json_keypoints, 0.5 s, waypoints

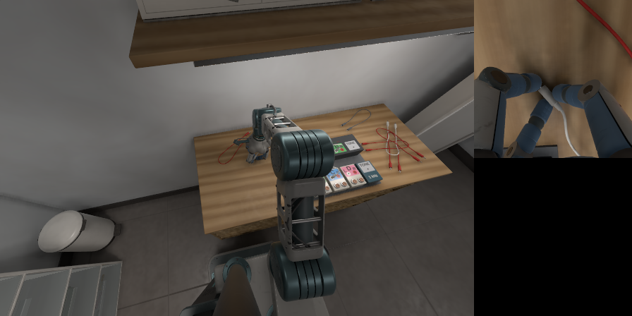R 127 605 19, -1 0 -100, 74 67 -1, 120, tips 0 -32 158, 13 0 158, 0 106 151, -14 0 158. Base. Head 78 60. Camera -46 228 699, 10 49 -87, 98 -21 0
{"arm": {"points": [128.3, 605.0, 138.7, 75.4, 558.0, 19.3, 179.4, 651.2, 18.2], "thumb": [0.0, -32.4, 158.1], "index": [12.5, 0.0, 158.4], "middle": [0.0, 106.3, 150.8], "ring": [-14.1, 0.0, 158.4]}, "base": [0.0, 0.0, 0.000], "head": [1.363, 1.048]}

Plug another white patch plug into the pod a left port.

{"arm": {"points": [128.5, 605.0, 136.1, 75.8, 558.2, 16.6, 179.4, 651.0, 15.7], "thumb": [0.0, -32.3, 156.1], "index": [-5.8, 0.0, 149.6], "middle": [0.0, 106.2, 150.8], "ring": [-11.8, 0.0, 157.6]}, "base": [-0.1, 0.0, 0.000]}
